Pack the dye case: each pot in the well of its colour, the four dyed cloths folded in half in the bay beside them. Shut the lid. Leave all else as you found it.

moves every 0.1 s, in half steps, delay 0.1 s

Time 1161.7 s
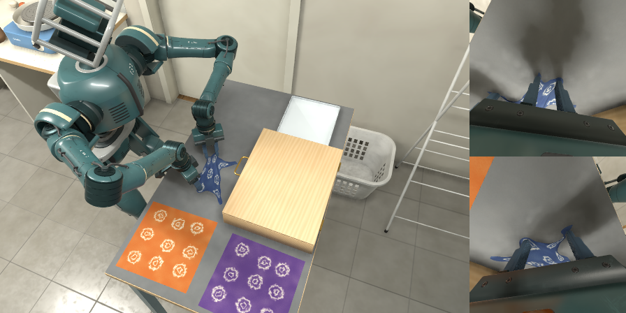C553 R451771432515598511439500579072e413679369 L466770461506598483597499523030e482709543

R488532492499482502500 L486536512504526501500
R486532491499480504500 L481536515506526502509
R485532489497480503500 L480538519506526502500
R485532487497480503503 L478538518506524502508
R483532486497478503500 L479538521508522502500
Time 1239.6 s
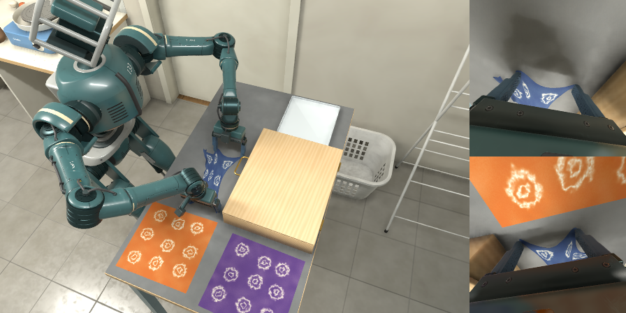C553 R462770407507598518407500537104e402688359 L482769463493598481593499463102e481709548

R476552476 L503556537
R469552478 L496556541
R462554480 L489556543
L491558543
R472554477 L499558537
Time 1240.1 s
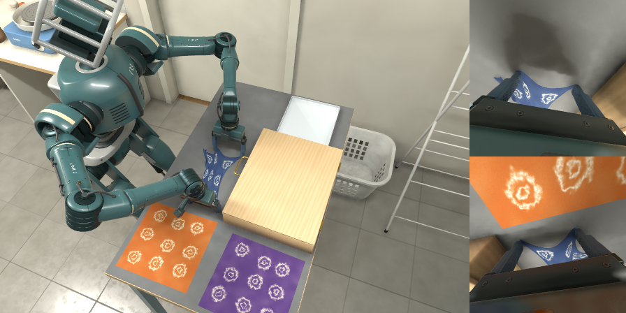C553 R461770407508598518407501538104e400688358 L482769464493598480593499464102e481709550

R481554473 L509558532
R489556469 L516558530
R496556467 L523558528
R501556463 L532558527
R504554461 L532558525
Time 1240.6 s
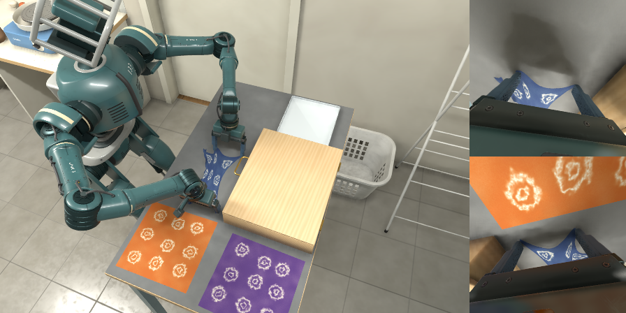C553 R461770407508598518407500537105e400689358 L482769464493598480593499463102e481710549

R499554464 L527558527
R493554469 L522556530
R489554469 L518556531
R486554471 L513556531
R483552474 L511556533
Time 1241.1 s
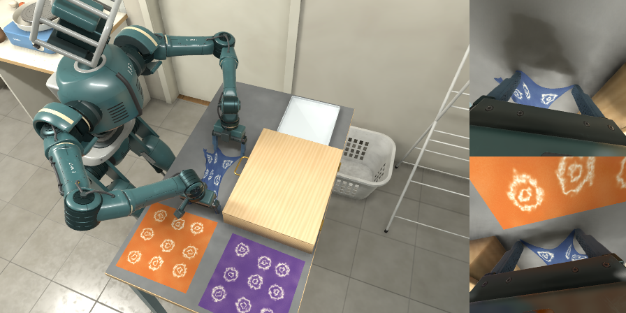C553 R461770406508598518407501536104e400689358 L482769464493598480593499463102e481710549

R481552473 L510556535
R481554473
hold
L511558533
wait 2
R481554475492504512490 L509556532
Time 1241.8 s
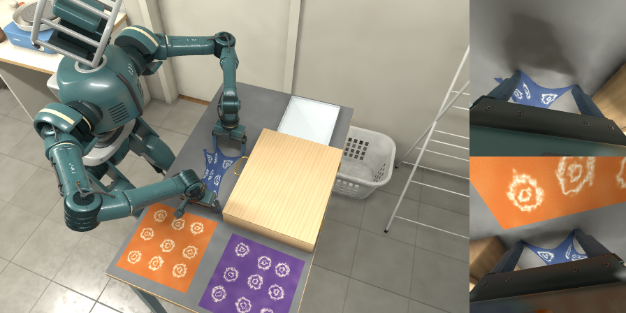C553 R461770406508598519407501536104e400689358 L482769464493598480593499463102e481710550

R482552476494504513490 L509554532516498501500
R483550480494504513490 L508554528
R485550487495502511507 L506552523516498501500
R488550492495502511507 L503552518515498500497
R490548497 L500552513
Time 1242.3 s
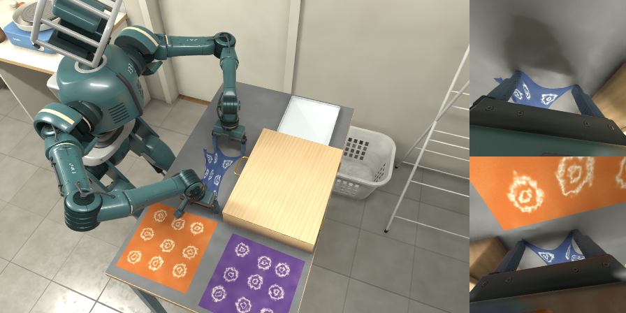C553 R461770406508598518407501537096e400689358 L482769464494598482593499463102e481709549

R493548502 L500550506
R496546507 L497550501510498503500
R498546512 L495548496
R500546515 L492548491
R501544517 L489546488
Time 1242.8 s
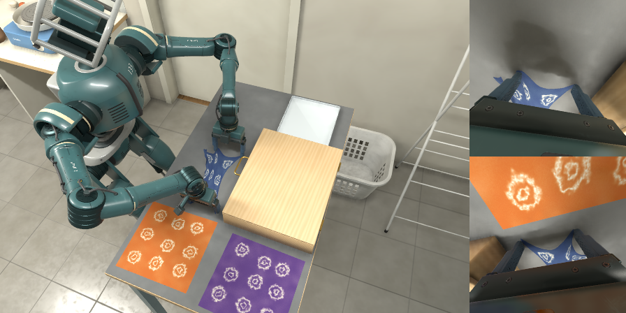C553 R461770407506599514408501538101e402688359 L482770464496599486593499464099e482709546

R500544519 L490546486502500507500
R501544517506498506497 L490546486500500506503
R499542516506498506500 L489544488500502506503
L489544488
hold
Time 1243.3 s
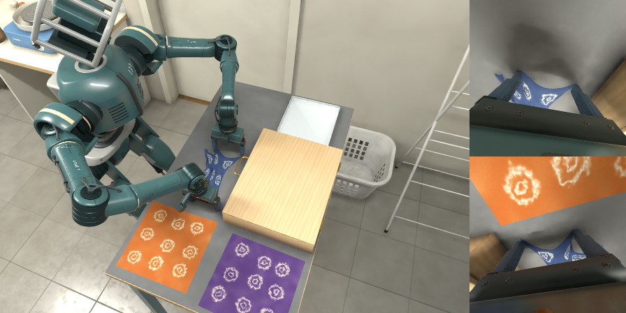C553 R462771409506599512408501539100e404688360 L482770462497599488594499465100e482709544

hold
hold
L490542491
R496544513
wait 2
R496540511 L492540493
R495536509 L491536495
R494532506 L492532498
R493526502 L494528500498502508500
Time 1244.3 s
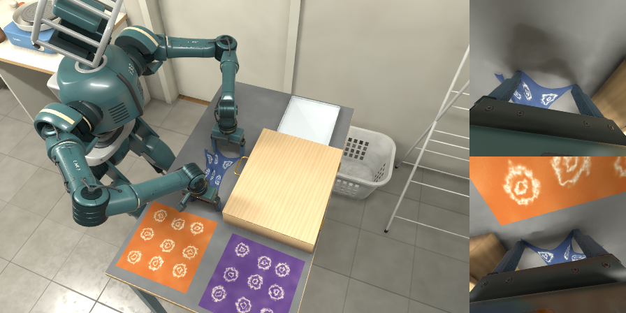C553 R462771409506599513408500539100e404688360 L482770462497599488594499465100e482709543

R492522500 L495524503
R492518498 L496520505
R492516498 L496518505
R492514498 L496514505
R492510500 L496510505
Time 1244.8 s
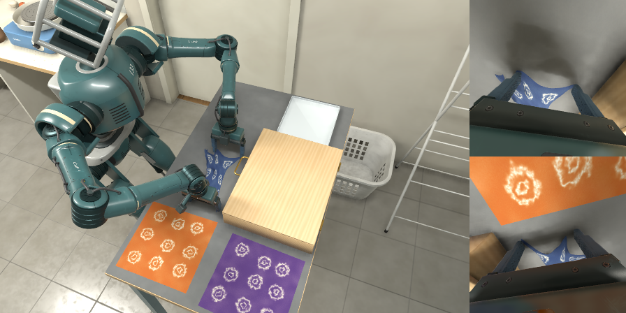C553 R462770408506599515407500538099e403688360 L482770462496599486594499465101e482709545

R492506500 L497508503503500505497
R494504500 L497504503
R496500499501502504503 L497502503
R498494499 L497496501
R500490500 L500490500
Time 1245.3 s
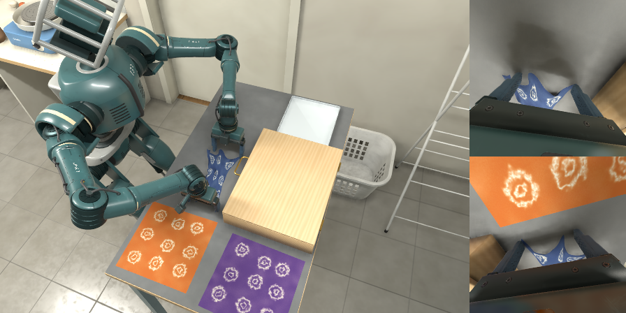C553 R461770408504599515408498538102e402688359 L481769463494599487593501464099e482709545

R500484500 L501482498
R500480500 L500480500499500502503
R500482500 L500484500
R500488500 L500490500
hold
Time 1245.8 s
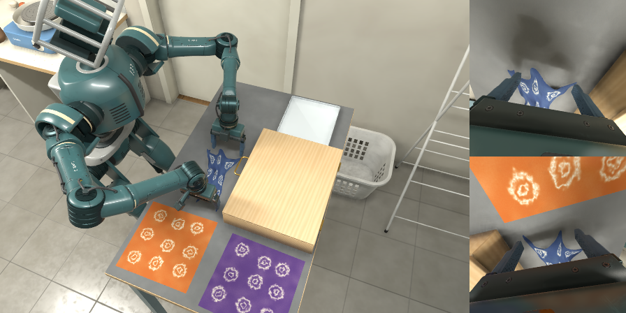C553 R461765408503599515408497538102e401686359 L481764463493599487594502465101e482707546

L500500500
hold
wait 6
R502504501
hold
R500502500
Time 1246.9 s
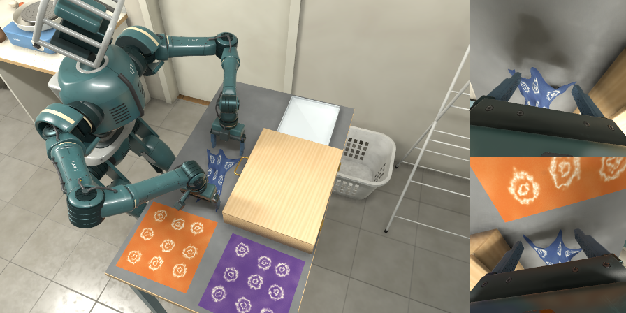C553 R461765408503599515408497538102e401686359 L481764463493599487593502465101e482707546

hold
R500500500500500500460 L500500500501500498460
R499500502500500500460 L497502501501500498460
R497500503500500500460 L495502503500500500460
R494502506500500500460 L491502503500498500460
R493502510499500497460 L487502507501496498460
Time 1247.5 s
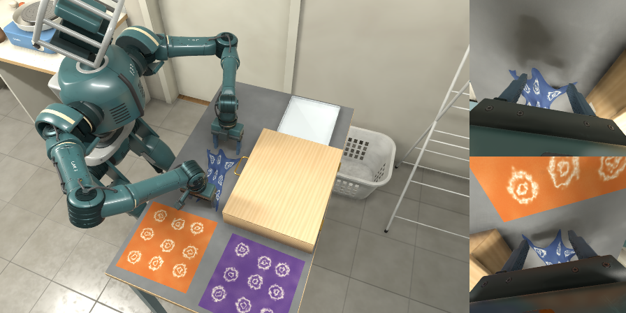C553 R461765409503599515408497538074e401686359 L481764463494599487594501465075e482707546

R490502514499500497463 L485502508503496499468
R489502515498500499500 L482502509503496499500
R489502515498500499500 L482504511501496498500
R489504515497500497500 L482506511501496498500
R490506512 L483508507501496498500
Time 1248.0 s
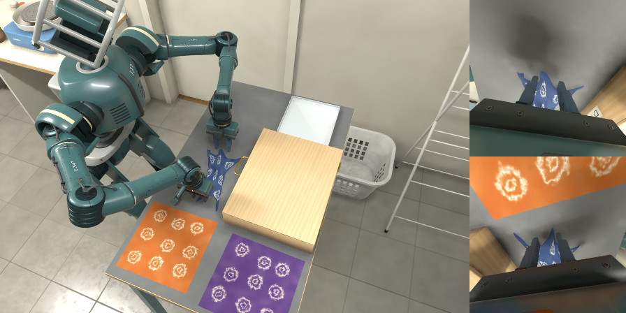C553 R458765412505599514408499539032e402685359 L476765466496599488595500468038e482707547

R493510508 L488510505
R496512505e507498504 L492510504501498498500
R499510504498500499500 L497510503
R499506502 L497508501
R500506500 L500506500
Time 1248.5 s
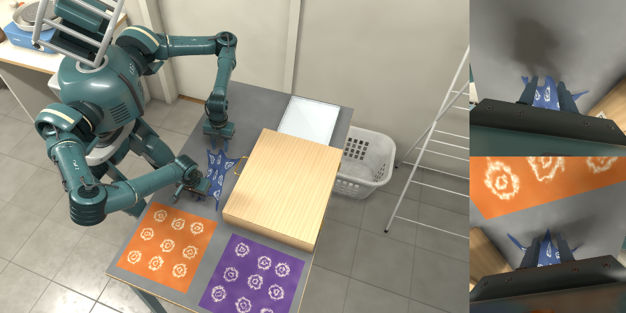C553 R457768414506599512408501539032e403685360 L474767467498599488596499470038e481708548

hold
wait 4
R500498500
hold
hold
hold
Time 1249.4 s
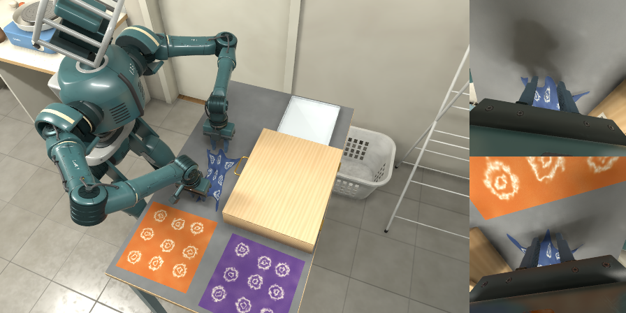C553 R457768414506599512408501539032e403685360 L474768467498599488596499470038e481708548

R500502500 L500502500502500501500
R500506500 L503506499
R502510501497500501500 L503510499503500499500
R502512501 L503512499503500499500
R500512500497500503500 L503514499504500499500
R500512500 L502514501
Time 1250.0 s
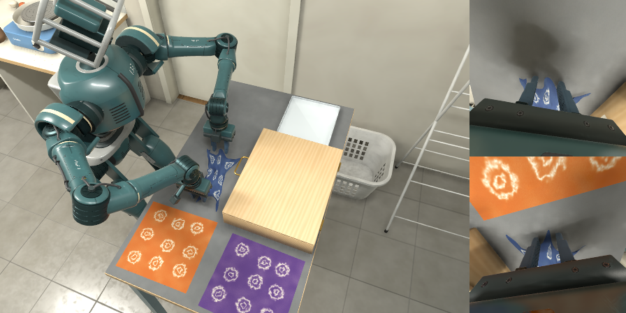C553 R457770414505599511408501539032e404685361 L474770466498599490596499470038e481709547

R500510500497500501500 L500514500503500499500
R500510500
R500508500 L500510500
R500506500 L500506500
R500504500
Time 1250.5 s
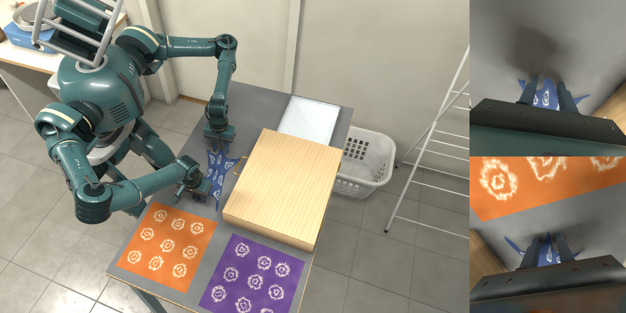C553 R457771414504599509408501539032e405686362 L475770466499600492596499470038e482709545

L500504500
R500502500500500500500
hold
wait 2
R500502500500500500495 L500504500500500500494
hold
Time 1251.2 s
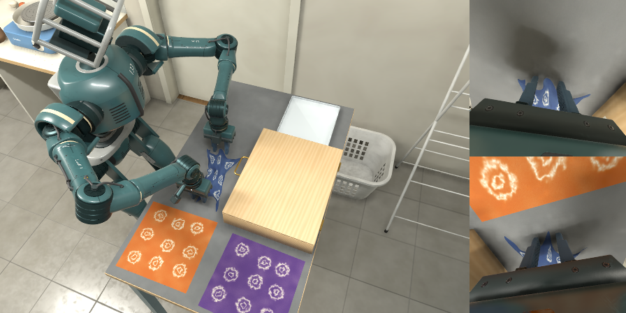C553 R457771414504600509408501539032e405686362 L475770466499600492596499470038e482709546

R502504501
hold
hold
R502502501
R502502501500500500496 L500504500500500500495
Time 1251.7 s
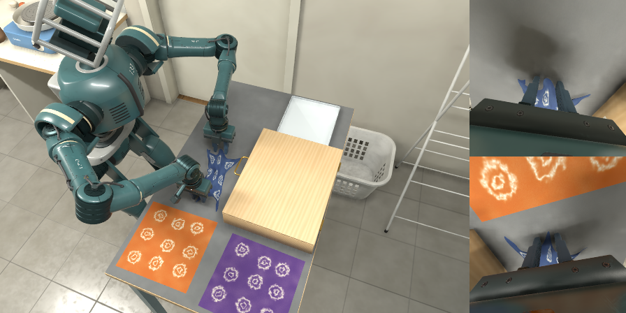C553 R457771414504600508408501539027e406686362 L475770466499600493596499470033e482709545

hold
hold
R500502500
R500502500502500501495 L500504500500500500494
hold
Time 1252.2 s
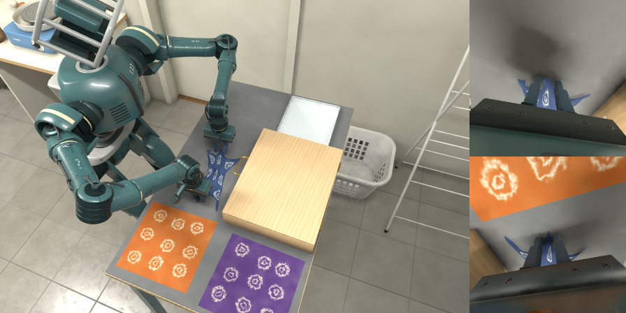C553 R457771414504600508408501539020e406686362 L475770466499600493596499470025e482709545

R500504500500500500500
hold
R500504500500500500496 L500504500500500500493
R500502500
hold
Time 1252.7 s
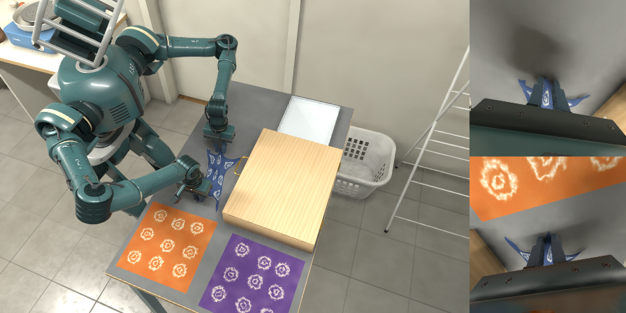C553 R457771414504600509408501539015e406686362 L474770466499600493596499470017e482709545

R500504500500500500497
hold
R500502500
R500502500500500500497 L500504500500500500494
hold
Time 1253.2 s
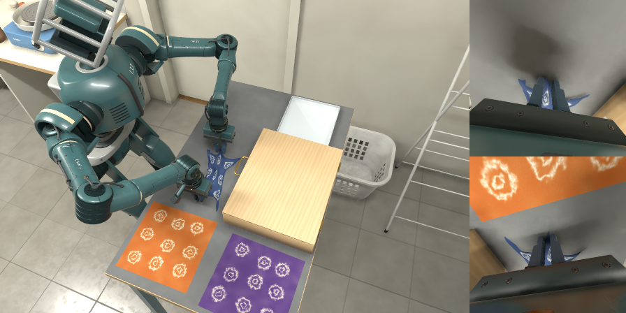C553 R457771414504600509408501539009e406686362 L474770466499600493596499470017e482709545

hold
L503504499
R502504501500500500497 L503504499500500500496
hold
R503504499500500500505 L500504500500500500497
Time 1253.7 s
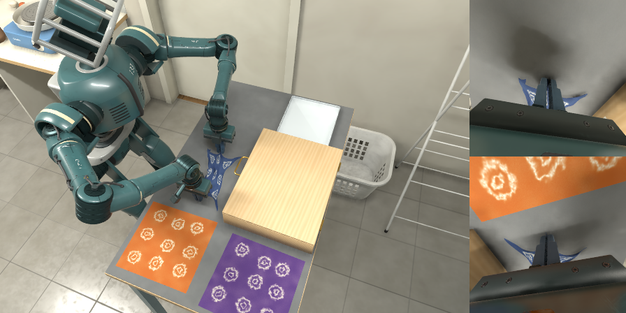C553 R457771414504600508408501539002e406686362 L474770466499600493596499471006e482709545

R503502499
R503502499500500500495
hold
hold
hold
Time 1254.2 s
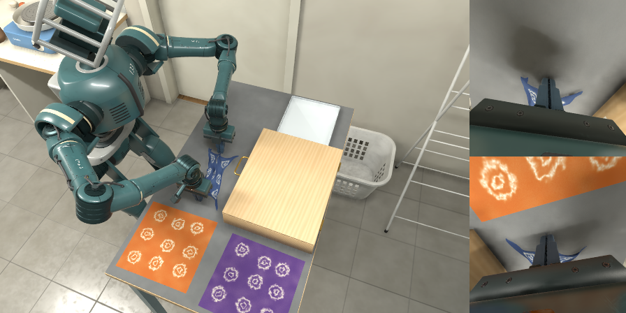C553 R457771414504600508408500539002e406686362 L474770466499600493596499471002e482709545

hold
hold
hold
R502504501
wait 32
R500500500 L500500500
R500496500 L500496500
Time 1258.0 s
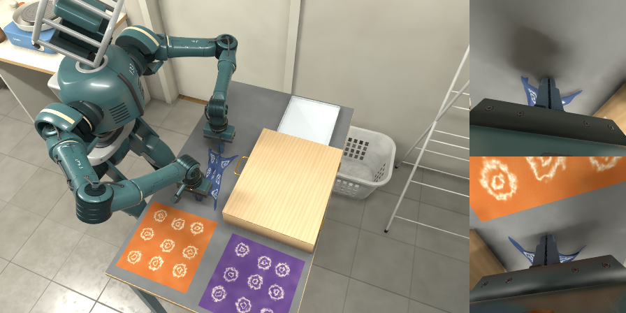C553 R457771414504600508408500539002e406686362 L474770466499600493596499471002e482709545

R500490500 L500488500
R497482501 L500480500497500501500
R496474501 L497474501
R493466502 L495470503
R491462503 L492464504
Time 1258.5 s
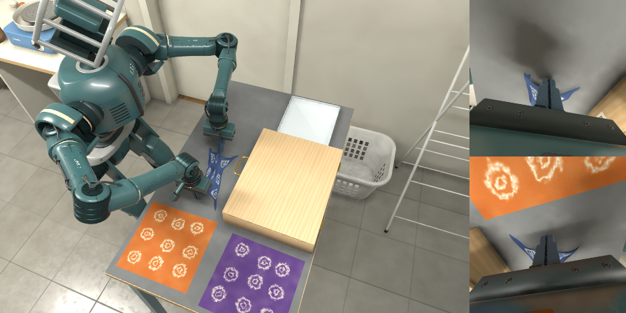C553 R456767414504600508408501539002e404684361 L474766467499600492596499470002e482707546

R486458506 L490458505
R481458507 L485458508
R476458509 L479460508
R474462511 L476462509
R472466510 L476464511
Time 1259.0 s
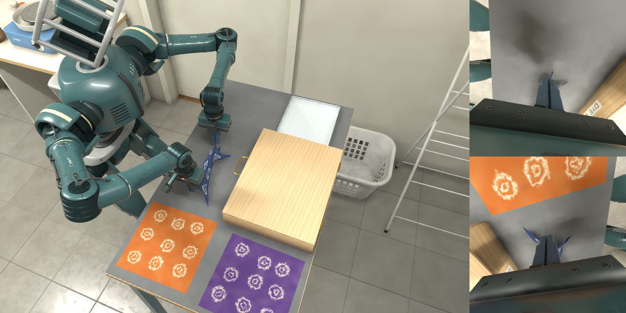C553 R452756416504600508408501539002e400679360 L470756468499600492596499470002e482702548

R474470511502500501500 L476468509499500502500
R476474509 L479474508
R481480507 L483480507
R486484506e490486499 L488484505
R491490503e495488503 L491490503
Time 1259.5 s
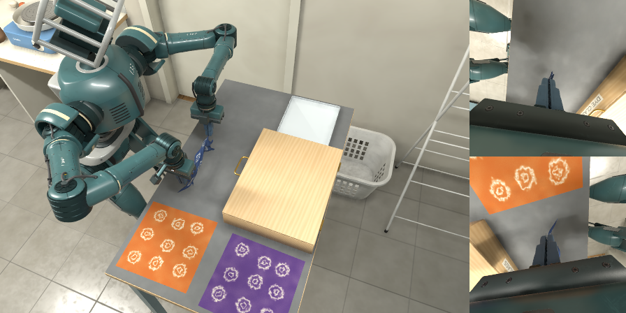C553 R445748418504600509408500539002e395675358 L464748471498600492596500470002e482699549

R493496502 L495494503
R497498501
hold
hold
hold
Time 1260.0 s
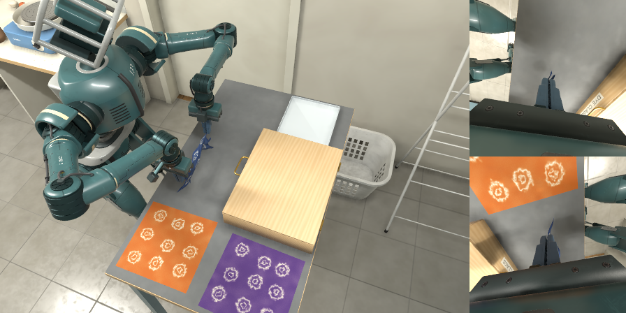C553 R444747419504600509408500539002e394674358 L463746472498600492596500470002e482698549

hold
hold
hold
hold
hold
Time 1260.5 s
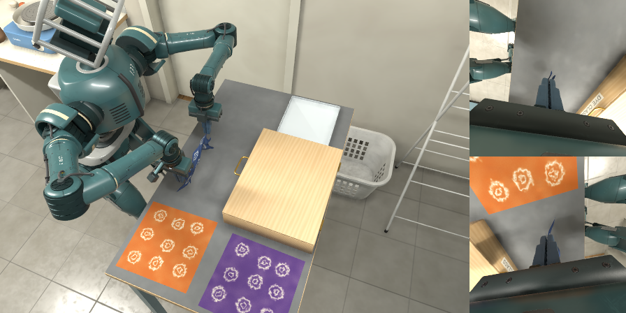C553 R444747419504600509408500539002e395674358 L463746472498600492596500470002e482698549

hold
hold
hold
hold
hold
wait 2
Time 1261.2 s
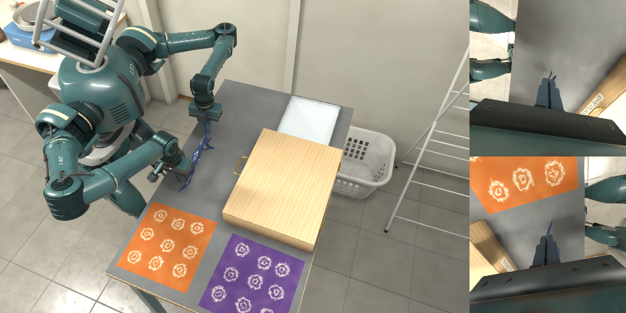C553 R444747419504600509408500539002e395674358 L463746472498600492596500470002e482698549

hold
hold
hold
hold
hold
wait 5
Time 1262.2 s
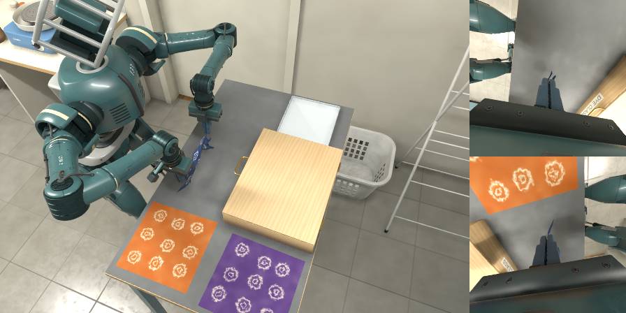C553 R444747419504600509408500539002e395674358 L463746472498600492596500470002e482698549

hold
hold
hold
R500502500 L500502500
R500506500 L500506500
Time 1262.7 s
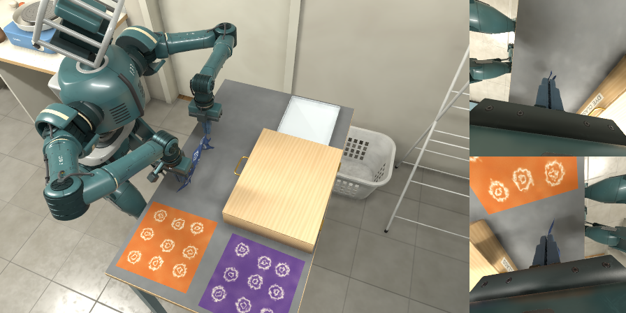C553 R444747419504600509408500539002e395674358 L463746472498600492596500470002e482698549

R500512500 L500512500
R502518501 L500518500
R503524499 L503524499
R505528497 L505528497
R508532496 L509532497
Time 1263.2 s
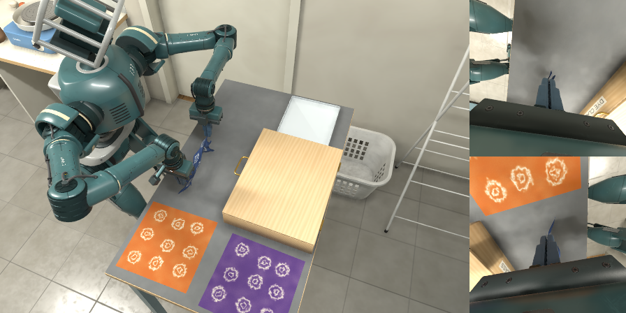C553 R444752419504600509408500539002e396676358 L464751471498600492596500470002e482700549

R512532495 L512534495
R517532493 L516532495
R519530491 L519530493
R521530492 L521528492
R524528491 L524528491
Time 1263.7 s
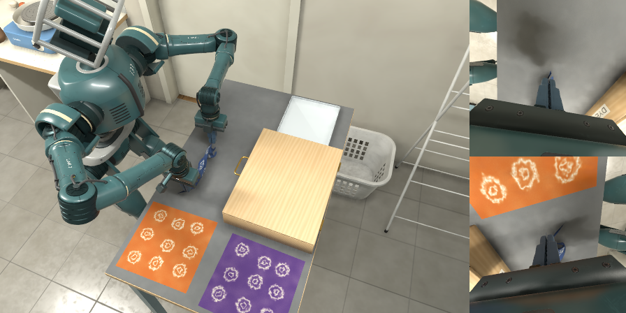C553 R448760417504600509408500539002e399680359 L468759470498600492596500470002e482705549

R524526489 L524528491
R526524489 L526526489e501502490
R526522489 L526522489
R529522488 L529520488
R529518488 L529518488
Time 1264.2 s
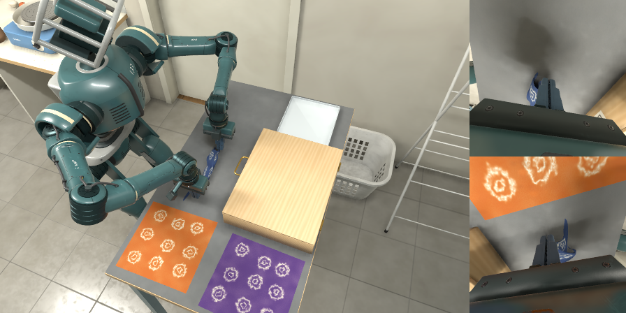C553 R455767414504600509408500539002e403684360 L475766467498600492596500470002e482707547

R528514490 L528516490
R526512489e514502509 L526514491
R524510491 L524510491
R519506491 L519506491
R514504494 L516504495
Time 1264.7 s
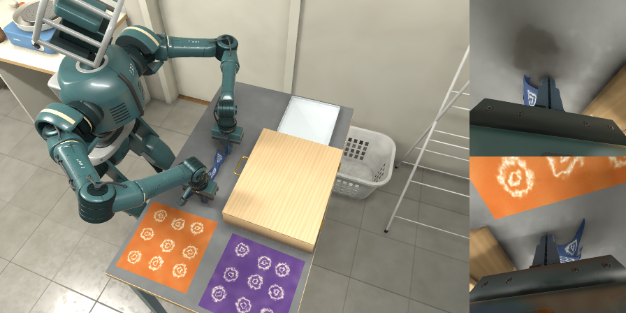C553 R463770412504600509408500539002e407686362 L482770464497600492596500470002e482708544

R510502495 L512504495
R507502498 L508504496
L505504497499502497500
hold
hold
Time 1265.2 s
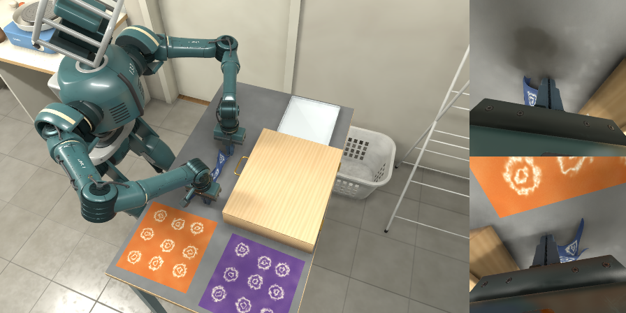C553 R464771411504600509408500539002e408687363 L484770463498600492595499470002e482708543

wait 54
R500498500 L503500499
R500496500 L503498499
R497490501 L497490501
R493484502 L493482502
R492476504 L493476502
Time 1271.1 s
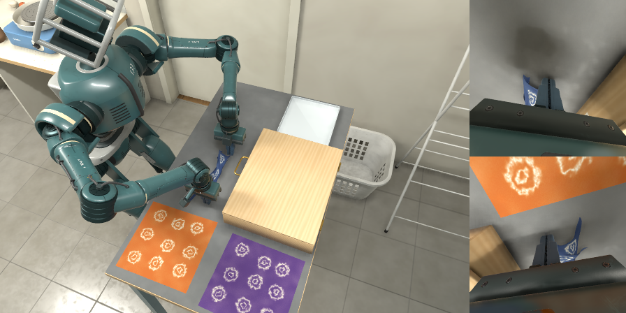C553 R464770411504600509408500539002e408686363 L484769463498600492595499470002e482708543

R492472504 L491472503
R489466503 L490466505
R486462504 L488462505
R486460506 L486460504
R483460507 L484460505
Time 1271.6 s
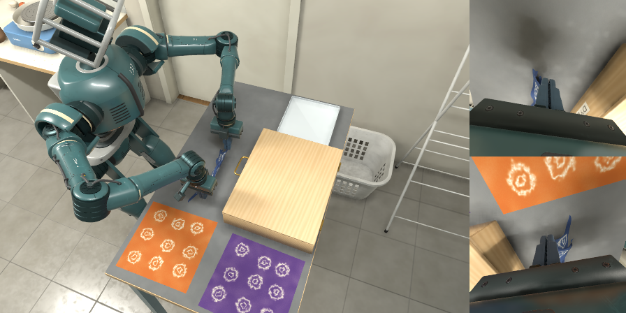C553 R461761412504599509408501539002e404682362 L481761464499600491595499470002e482704545

R481462509 L479462508
R476468511 L474466511501500503500
R469474513 L469472511
R464478514e482480497 L464478514
R462480515 L462480515
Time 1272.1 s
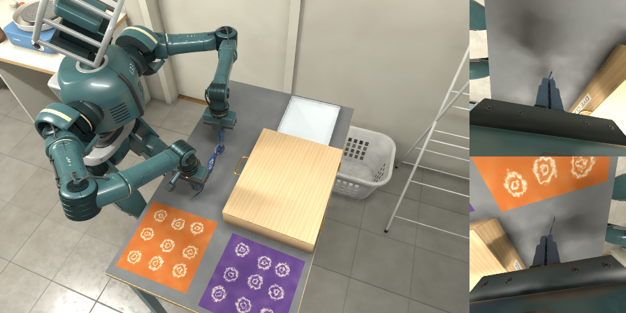C553 R455752415504600509408500539002e400678360 L475751467498600492595500470002e483700547

R462482515 L462482515
R462484515 L462484515
R462486515 L462486515
R459490517 L460490515
R459496517 L457494516
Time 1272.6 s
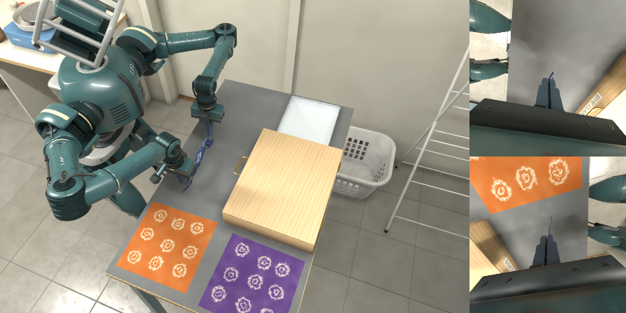C553 R445747419504600509408500539002e395674358 L464747471498600492595499470002e482698549

R459502517 L457500516
R461506517 L459506517
R461512517 L460514515e501502504
R464518516 L464518514e501502504
R474528511 L474526511
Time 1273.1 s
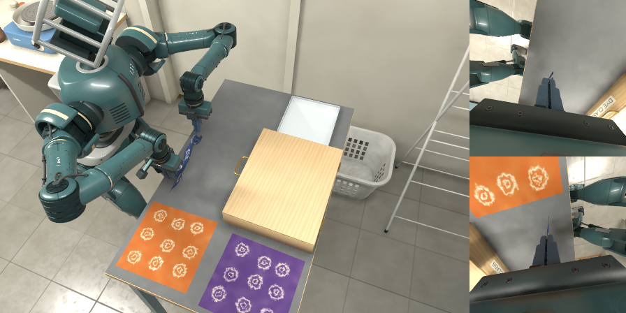C553 R434748423504600509408500539002e392674357 L453748475498600492595499470002e482699550

R486536504 L486536506
R503538499e512512502 L503540499
R517538493 L516540495
R528532490 L528534490
R531528487 L533528487
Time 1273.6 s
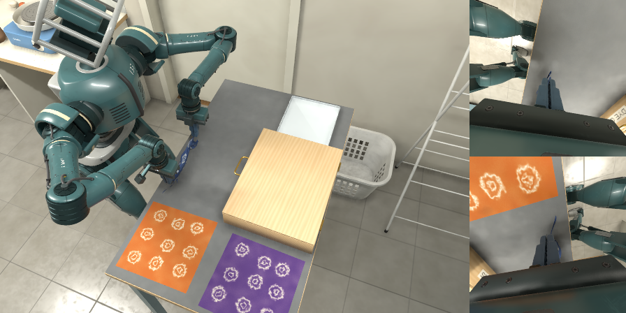C553 R432757424504600509408500539002e395678357 L451757476498600492595500470002e481703550

R534524485 L536522486
R536522484 L538520487
R538516485 L538518485
R541514483 L539516483
R541512483 L541514483
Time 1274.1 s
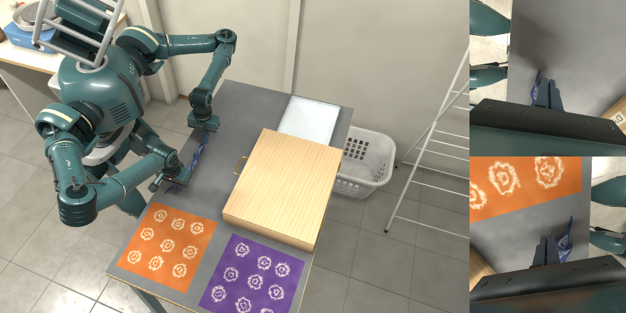C553 R441764420504600509408500539002e398682358 L461763472497600492595500470002e481706550

R538512485 L540512485
R541512483e516500509 L540510485
R541510483e516502509 L540510485
R539510483e516504509 L540510485
R536510484e515510507 L536510484
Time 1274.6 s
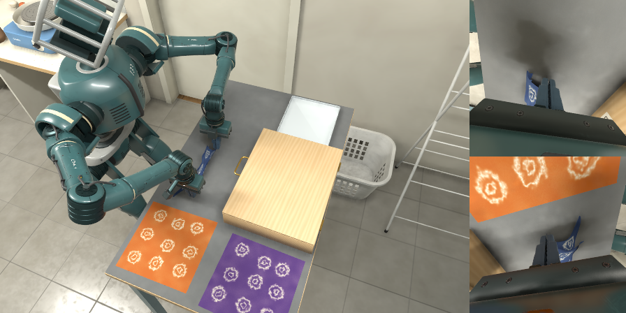C553 R452767416504600509408500539002e403683360 L472766468497600492595500470002e482707548

R533510487e513508506 L534510485
R531510489 L531510489
R526508489 L526508491
R521506492 L521506492
R517504493 L517506493
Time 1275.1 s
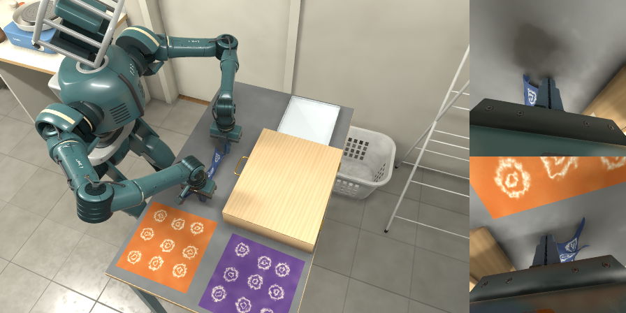C553 R461769412504600509408500539002e406685362 L481769465497600492595500470002e482708544

R514504494 L514504494
R509502497 L509502497
R505502497 L505502497
R503500499
hold
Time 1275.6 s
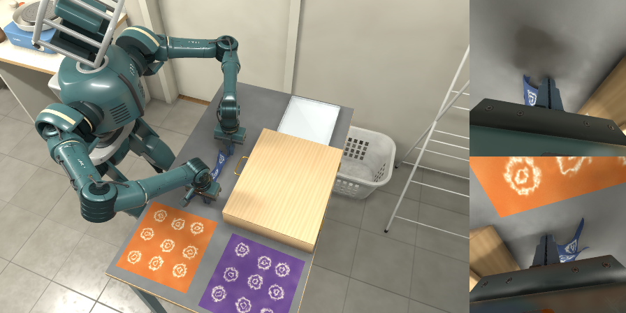C553 R464770411504600509408500539002e408687363 L484770463497600492595500470002e482709543

hold
hold
hold
hold
hold
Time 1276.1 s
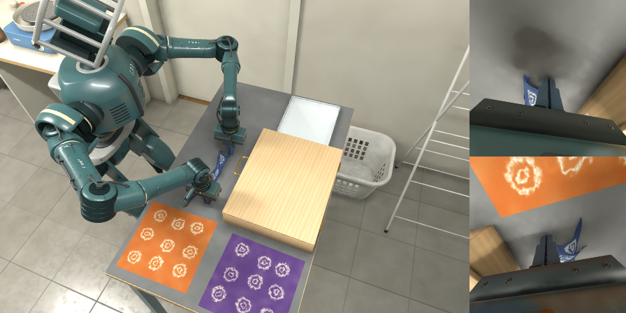C553 R465770411504600509408500539002e408687363 L484770463497600492595500470002e482709543

hold
hold
hold
hold
hold
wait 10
